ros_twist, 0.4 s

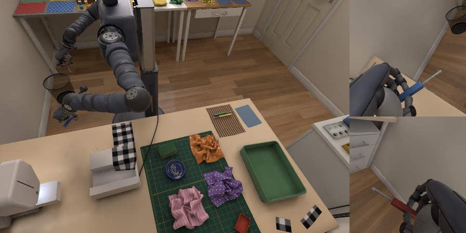R 428 -141 862, 0 0 -100, 94 34 0, 3, tips 17 34 106, 18 58 108, 7 45 63, -10 43 56, -22 41 51. L 349 357 900, 0 0 -100, -89 46 0, 3, tips 18 -34 106, 19 -58 107, 7 -45 63, -10 -43 56, -22 -42 51. Base. Camera 8 974 1677, -20 -55 -81, -97 25 8

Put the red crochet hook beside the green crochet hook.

right_twist: {linear: {x: 0.000, y: 0.000, z: 0.000}, angular: {x: 0.00, y: 0.00, z: 0.00}}
right_gripper: {position: 0.000}
right_thumb: {thumb_x: 0.000, thumb_y: 0.000, thumb_z: 0.000}
right_index: {index_x: 0.000, index_y: 0.000, index_z: 0.000}
right_middle: {middle_x: 0.000, middle_y: 0.000, middle_z: 0.000}
right_ring: {ring_x: 0.000, ring_y: 0.000, ring_z: 0.000}
right_little: {little_x: 0.000, little_y: 0.000, little_z: 0.000}
left_twist: {linear: {x: 0.000, y: 0.000, z: 0.000}, angular: {x: 0.00, y: 0.00, z: 0.00}}
left_gripper: {position: 0.000}
left_thumb: {thumb_x: 0.000, thumb_y: 0.000, thumb_z: 0.000}
left_index: {index_x: 0.000, index_y: 0.000, index_z: 0.000}
left_middle: {middle_x: 0.000, middle_y: 0.000, middle_z: 0.000}
left_ring: {ring_x: 0.000, ring_y: 0.000, ring_z: 0.000}
left_little: {little_x: 0.000, little_y: 0.000, little_z: 0.000}
cmd_vel: {linear: {x: -0.307, y: 0.000}, angular: {z: 0.004}}
